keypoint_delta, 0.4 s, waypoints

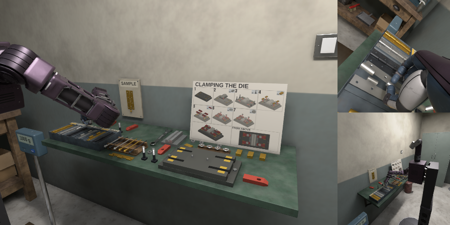R -454 373 1059, -9 100 -4, -83 -5 56, 0, tips 15 29 91, 16 45 92, 6 38 52, -9 36 47, -18 35 43. Base. Camera 469, -1 29 96, 100 5 0

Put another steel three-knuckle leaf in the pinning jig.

R488527514490500499496499492t500505498i501495497r500499500l500500500 B500500500
